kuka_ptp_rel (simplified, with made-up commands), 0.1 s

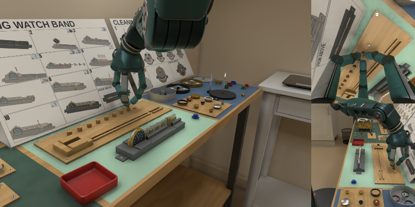R joints 64 33 62 29 -66 131, 355 -455 41, 0 0 -100, -94 35 0, 13, tips 0 -15 152, 13 8 152, -13 8 152. Torso joints 779. Base. Camera 88 206 295, 25 -90 -35, -96 -28 3

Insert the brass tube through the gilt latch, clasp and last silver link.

PTP_REL {A1 0.00, A2 0.09, A3 -0.48, A4 0.09, A5 0.34, A6 -0.21}
